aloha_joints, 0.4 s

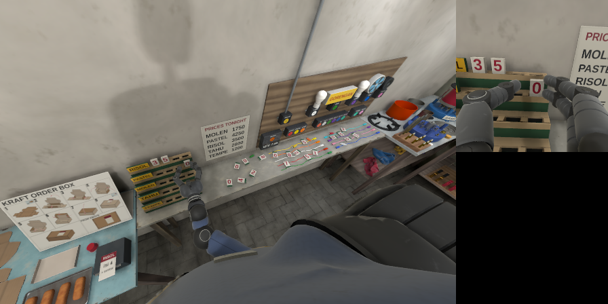R joints -10 8 -45 117 45 -9 80, 655 13 205, 100 2 1, 2 -100 -1, 42, tips 0 -33 176, 15 31 178, -15 31 178. Torso joints 852. Base. Head -21 49. Camera 125 -32 885, 62 -23 -75, -36 -93 0
[-0.168, 0.146, -0.786, 2.040, 0.790, -0.150, 1.394, 0.28, 0.000, -0.033, 0.176, 0.015, 0.031, 0.178, -0.015, 0.031, 0.178, 0.852, 0.000, 0.000, 0.000, -0.363, 0.851]

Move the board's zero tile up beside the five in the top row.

[-0.158, 0.166, -0.765, 2.009, 0.774, -0.147, 1.436, 0.28, 0.000, -0.033, 0.176, 0.015, 0.031, 0.178, -0.015, 0.031, 0.178, 0.852, 0.000, 0.000, 0.000, -0.363, 0.851]
